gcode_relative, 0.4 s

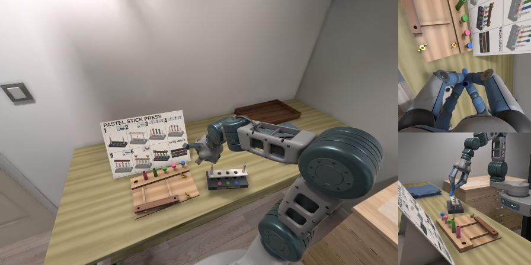R 510 -42 190, 47 6 -88, 55 -80 24, 12, tips 0 -15 158, 16 0 157, 0 16 158, -15 0 157. Base. Camera 22 136 725, 75 -24 -61, -31 -95 0

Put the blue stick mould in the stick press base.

G91 G1 X-24.2 Y-88.6 Z0.9 A-3.7 B14.3 C-3.9 S0.0
